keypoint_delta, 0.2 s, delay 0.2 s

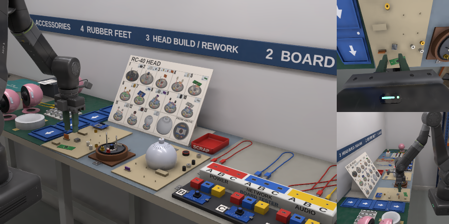R -345 532 1353, 0 100 -1, 82 -1 -57, 31. Base. Camera 596, 0 33 95, 100 -1 0

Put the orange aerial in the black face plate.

R476515523499500501498501500 B500500500
